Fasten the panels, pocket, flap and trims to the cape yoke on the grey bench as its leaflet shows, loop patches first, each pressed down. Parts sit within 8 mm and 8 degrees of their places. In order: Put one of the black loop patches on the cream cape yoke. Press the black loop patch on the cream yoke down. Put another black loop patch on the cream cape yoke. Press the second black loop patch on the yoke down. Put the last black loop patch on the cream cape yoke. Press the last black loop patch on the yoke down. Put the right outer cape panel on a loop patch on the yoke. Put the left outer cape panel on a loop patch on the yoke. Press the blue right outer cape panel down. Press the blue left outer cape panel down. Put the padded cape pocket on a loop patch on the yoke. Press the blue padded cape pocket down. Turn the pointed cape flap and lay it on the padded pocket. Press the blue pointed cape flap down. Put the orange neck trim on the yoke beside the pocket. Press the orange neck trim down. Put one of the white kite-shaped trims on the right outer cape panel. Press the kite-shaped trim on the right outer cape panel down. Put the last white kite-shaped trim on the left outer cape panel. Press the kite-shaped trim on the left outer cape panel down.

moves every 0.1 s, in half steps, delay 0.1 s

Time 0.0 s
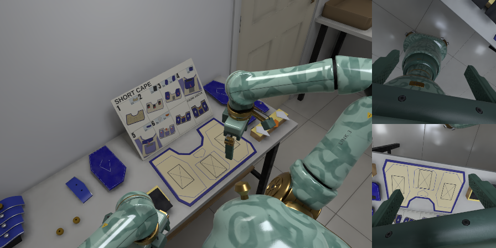C547 R528660374500600499453499412110e593585349 L467679305501600499548500588110e430611244

hold
B501497498
B502491493
B504482486
L503500504 B506472479
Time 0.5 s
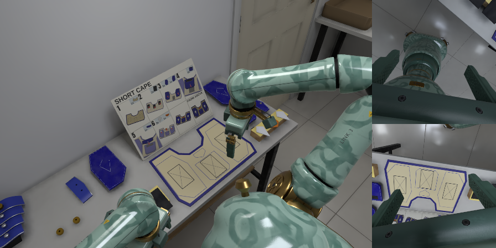C547 R530660376501600499451500413110e594585351 L468679308501600500549500587110e430611247

B508463473
R503500504 B509456468
B510451464
B511447461
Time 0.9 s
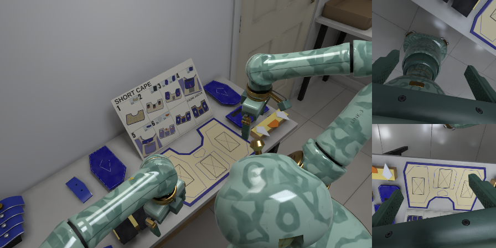C547 R549660396500600499443499418110e610585364 L480679335501600499558500582110e436611279

R502500500 B511443458
B511442457
B512442458
B511444459
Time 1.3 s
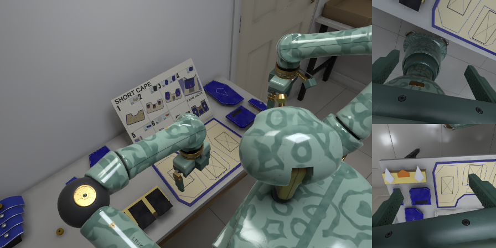C547 R572660416500600499434499425110e626585375 L497679363501600499567500574110e444611307

B510447461
B510453465
B509458470
B507466475
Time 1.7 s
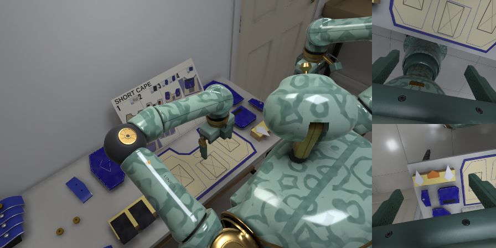C547 R599660434500600499425499434110e651585389 L518679391500600499575500566110e462611347

B506475481
B504484488
B502492495
hold
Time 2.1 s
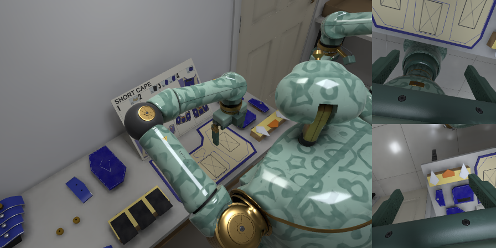C547 R608660440500600499422499437110e658585391 L526679399500600499578500563110e467611357

hold
hold
hold
hold
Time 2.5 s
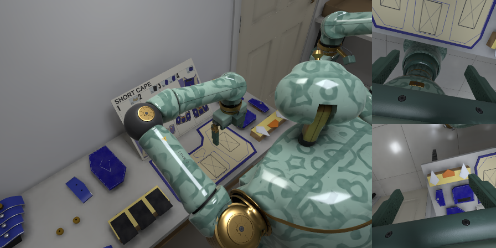C547 R608660439500600499422499437110e659585392 L525679399500600499578500563110e467611357

hold
hold
hold
R504502501500496502500
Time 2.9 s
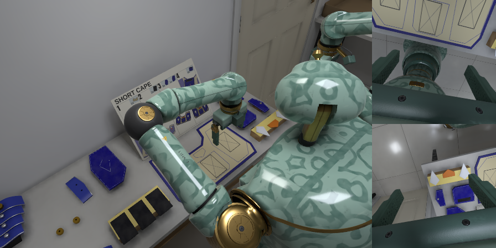C547 R608660439500600499422499437110e659585392 L525679399500600499578500563110e467611357

R509504507499490506500
R514510512497484508500
R517516518498478512500e543548520
R515524520498470514500e554566527
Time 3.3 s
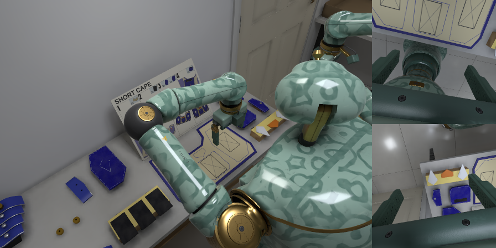C547 R610662441495600497429495430110e662589393 L525679399501600499578500563110e467611357

R516534524498462516500e556578536
R510544527499454518500e551590545
R500554528501444518500e542602557
R486564528502436516500e530610566
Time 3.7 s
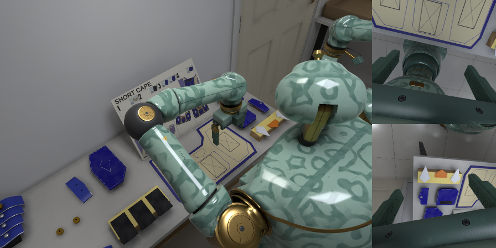C547 R612672448481598491461485409110e676611404 L525679399501600499578500563110e467611357

R470568531504430516500e511610577
R454570529508424513500e492606584
R441566527511420508500e472598589
R431560526513418506500e455586591
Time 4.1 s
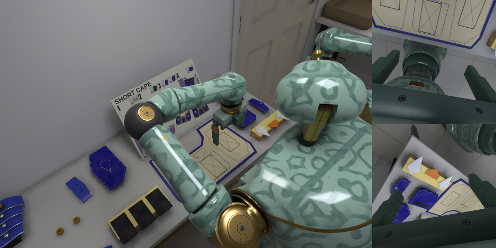C547 R603687454478596484518488402110e675634422 L525679399500600499578500563110e467611357

R423550525517416504500
R421540524518418499500
R424530519520424495500e426534575
R428520518521428493500e424516563
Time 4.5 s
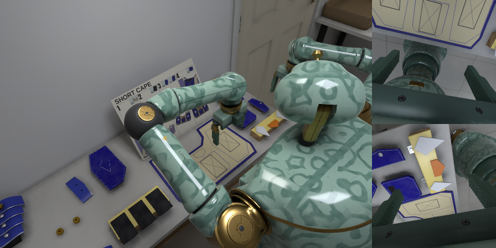C547 R588695459487598484567497426110e664645437 L525679399500600499578500563110e467611357

R438508519523436493500e430502550
R448506516519448491500e441500539
R458500514515460492500e452496529
R471498510511470494500e466494519
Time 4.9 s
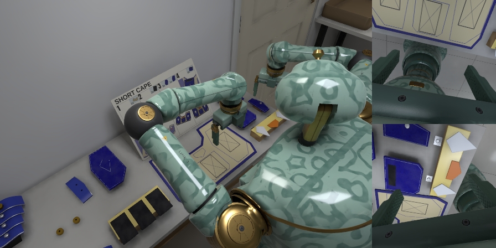C547 R575697463498600495593500463110e649647449 L525679399500600499578500563110e467611357

R484498504508482497500
R494500501
hold
hold
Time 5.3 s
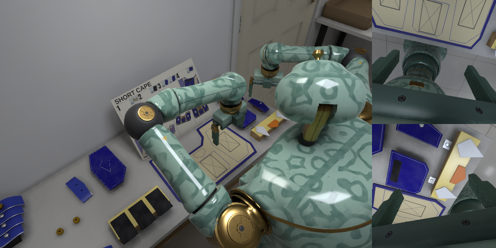C547 R572697464500600500597500474110e643646452 L525679399500600499578500563110e467611357

hold
hold
hold
R502498498
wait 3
L482506486500506500500
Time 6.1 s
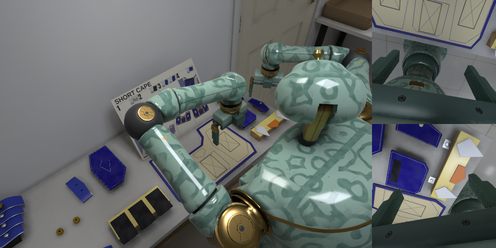C547 R572697464500600500596500474110e644646451 L525679399500600499578500563110e467611357

L460514473500514500500
L435524457500526500500
R500498498 L415532446500536500500
L406536439500540500500
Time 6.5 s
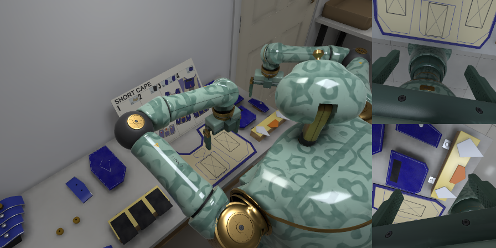C547 R572697464500600500596500474110e644646451 L517682394501600499584500554110e459615351

L404536437500542502500e428560409
L404536437498542502500e437560402
L404536437498542502500e448560394
L404536437498542502500
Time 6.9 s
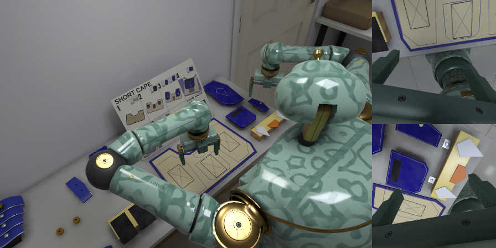C547 R572697464500600500596500474110e644647451 L497690381501600500597499525110e444627331

L404536439500542502500
L404536439500542502500
L404536437498542502500
L404536437498542502500
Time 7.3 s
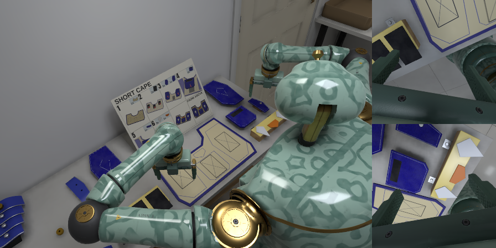C547 R572697464500600500596500474110e644647451 L476698367501600500600499494110e437640306

L404536439500542502500
L404536439500542502500
L404536439500540502500
L404536439498540502500
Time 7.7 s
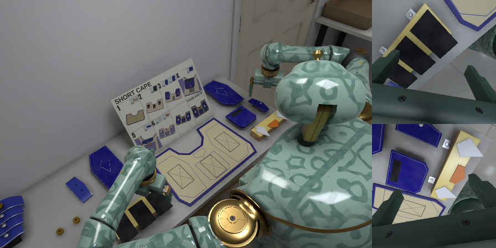C547 R572697464500600500596500474110e644647451 L455706354501600500593500463110e440646283

L404534439498542502500
L418530447500542502500
L433524457500540502500
L453516470500534502500
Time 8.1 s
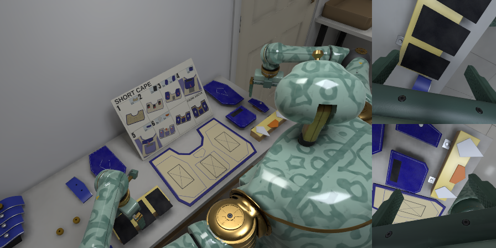C547 R572697464500600500596500474110e644647451 L434714340500600500574500433110e446648269

L471510482500526500500
L484504490500514500500
L495500497
hold
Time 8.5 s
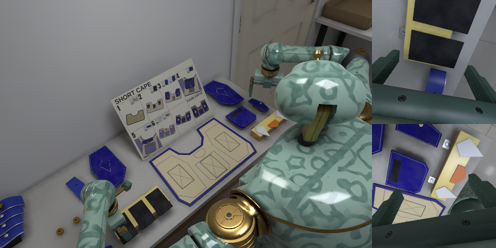C547 R572697464500600500596500474110e644647451 L428716337501600500563500422110e446648268

hold
hold
hold
L504522501
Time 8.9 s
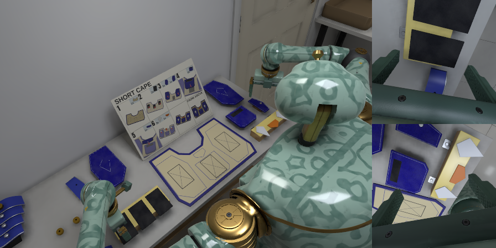C547 R572697464500600500596500474110e644647452 L428716337500600500563500422110e446648268

L507542505498500500500
L505544503
L502534502
L502520502
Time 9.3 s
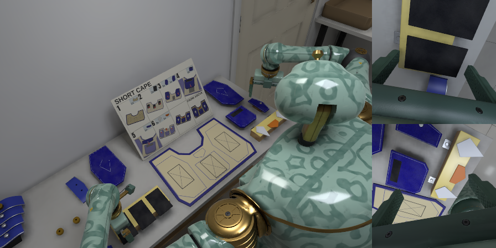C547 R572697464500600500596500474110e644647452 L429725338500600499563499422110e445650270

L502510500
L502504500
hold
L500500500
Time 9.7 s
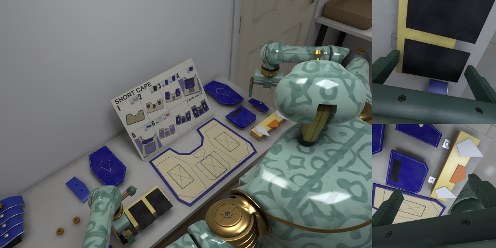C547 R572697464500600500596500474110e644647452 L430727338500600499563499422110e445650271

L500500498500502500485
hold
L500500500500500500500
hold
L500496502500500500494
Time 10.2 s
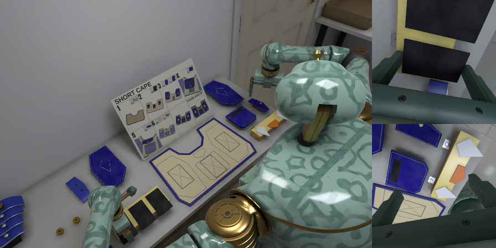C547 R572697464500600500596500474110e644647451 L430727338500600499562499422099e445650271

L509484509
L521470521
L543470548
L563478574e476504558
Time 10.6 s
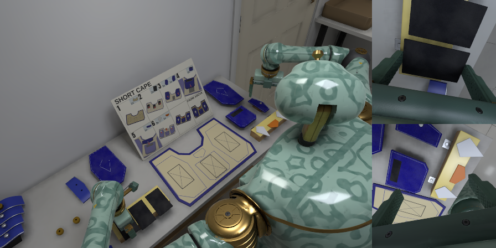C547 R572697464500600500596500474110e644647452 L433722341500600499562499422099e445650271

L571488585e473504577
L575494584
L577498584
L575500584
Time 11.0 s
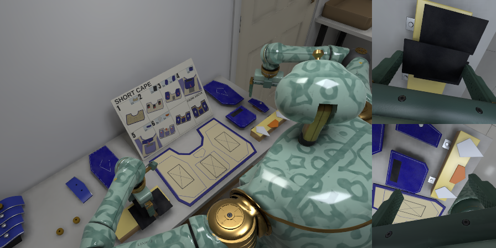C547 R572697464500600500596500474110e644646451 L449720359500600499562499422099e439651287

L575500586
L573500584
L572506583
L572514581
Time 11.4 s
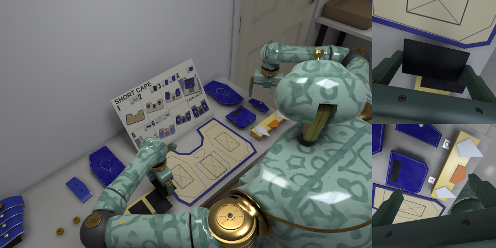C547 R572697464500600500596500474110e644646451 L465721378500600499562499422099e438654309

L560526568
L544532550
L527530532
L517522518
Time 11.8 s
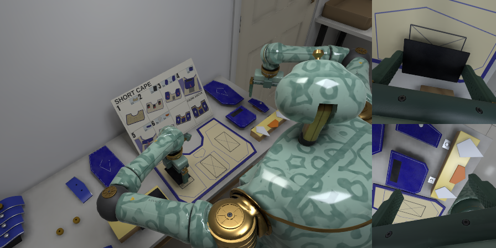C547 R572697464500600500596500474110e644646451 L477727392500600498562499422099e442658329

L507512507
hold
hold
hold
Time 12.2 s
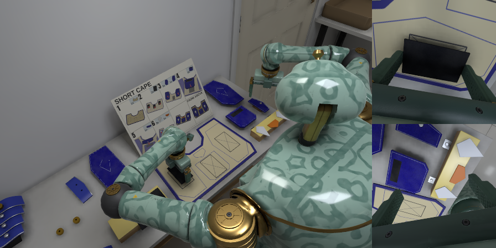C547 R572697464500600500596500474110e644646451 L478729393500600499562499422099e443660332

hold
hold
L500510498
L502522498
L502526498
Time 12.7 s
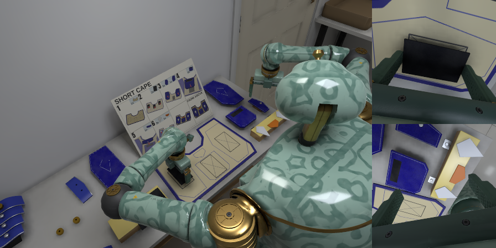C547 R572697464500600500596500474110e644646451 L478731393500600499562499422099e443661331

L502520498
L502512498
L500506498
L500504498
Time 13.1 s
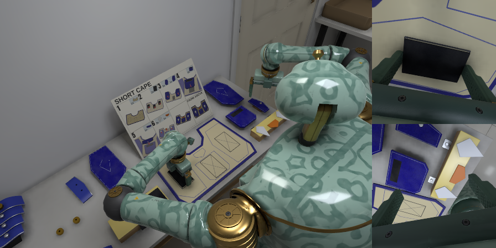C547 R572697464500600500596500474110e644646451 L478735393500600499562499422099e444664331

L500502500500500500511
hold
hold
hold
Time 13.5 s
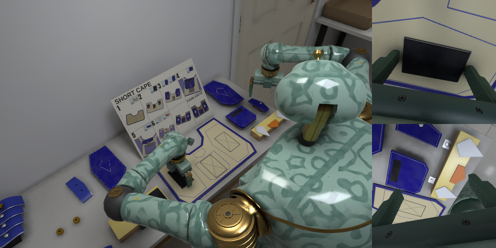C547 R572697464500600500596500474110e644646451 L478735393500600499562499422110e444664331

L500496498
L500484498
L500474500500500500460
L502484500500500500460
L502500500498500500461
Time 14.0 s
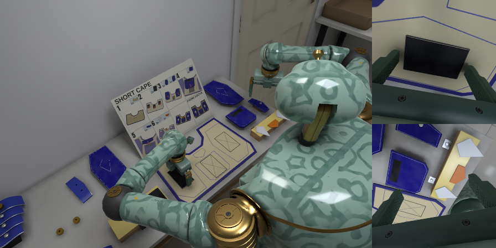C547 R572697464500600500596500474110e644646451 L478732393500600499562499422101e444662331

L502510500
L500516500
L500520498
L500518498
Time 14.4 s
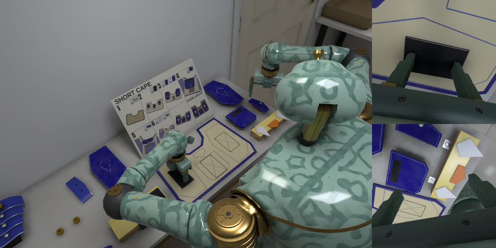C547 R572697464500600500596500474110e644646451 L478735393500600498562498422062e444664332

L502514498
hold
hold
hold
L499492496
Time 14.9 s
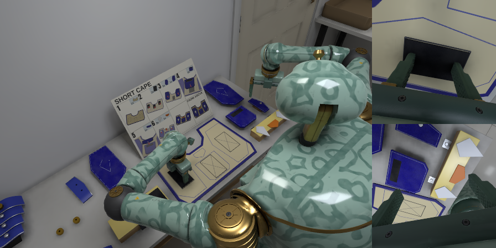C547 R572697464500600500596500474110e644646451 L478735393500600499562499422062e444664332

L495470491500500498540
L480440473500500500540
L465428451500500500527
L448446431
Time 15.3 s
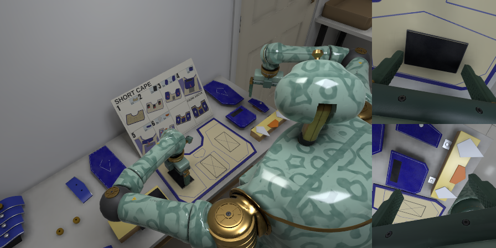C547 R572697464500600500596500474110e644646451 L475726389500600499562499422110e440657325

L438472418
L433488413
L433496413
L433500411
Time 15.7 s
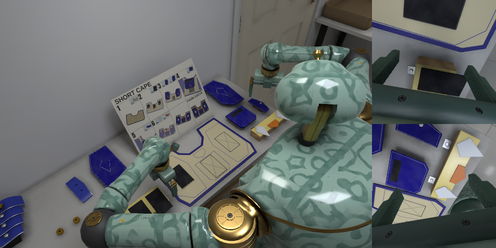C547 R572697464500600500596500474110e644646451 L463721374501600499562499422110e438654308

L433500415
L443500425
L453500438
L467500456
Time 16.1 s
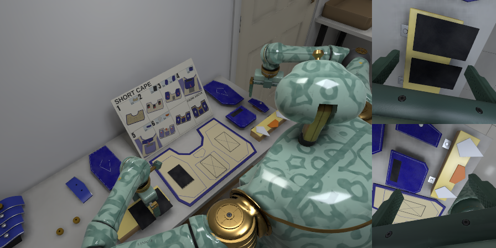C547 R572697464500600500596500474110e644646451 L449721356501600499562499422110e440652286

L480500473
L490500487
hold
hold
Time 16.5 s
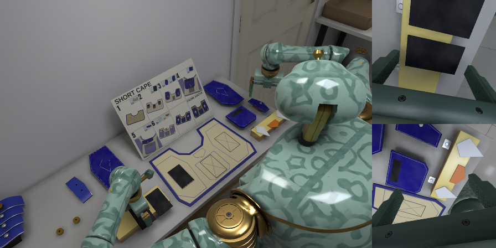C547 R572697464500600500596500474110e644646451 L444721349501600499562498422110e442651279

hold
L500510500
L502522502
L502524502
L500520500
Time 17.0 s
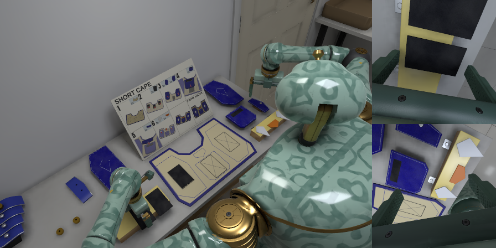C547 R572697464500600500596500474110e644646451 L444723349501600498562498422110e442652280

L500512500
L502506500
hold
L502500498500500500485
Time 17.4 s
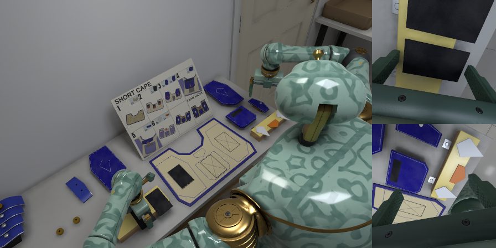C547 R572697464500600500596500474110e644646451 L444726350501600498562498422110e441653280

hold
hold
hold
L502496502500500500494
L511484508
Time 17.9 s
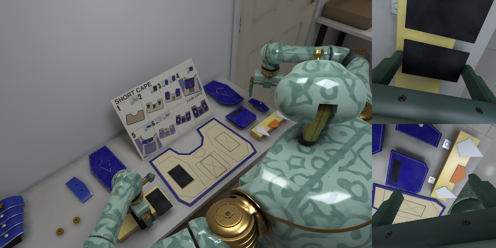C547 R572697464500600500596500474110e644646451 L444726349501600498562498422099e442653280

L525470521
L552470541e486492544
L575478560
L587490570
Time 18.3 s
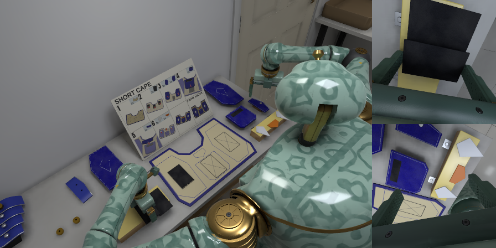C547 R572697464500600500596500474110e644646451 L451722354501600498562498422099e440652285

L591496572
L591498572
L591500572502500500500
L589500570
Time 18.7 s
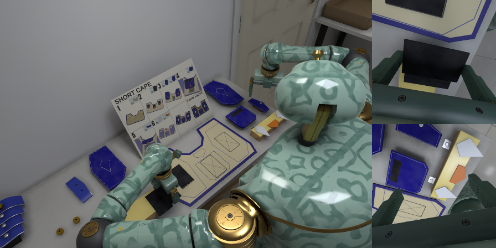C547 R572697464500600500596500474110e644646452 L470720370500600498562498422099e437653307

L589498570
L591498572
L591500572
L589508570
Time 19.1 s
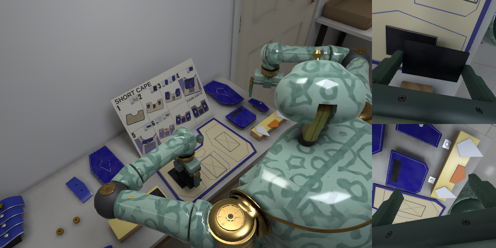C547 R572697464500600500596500474110e644646452 L489720385500600498562499422099e442654332

L587516568
L573526556
L555532543
L534530527
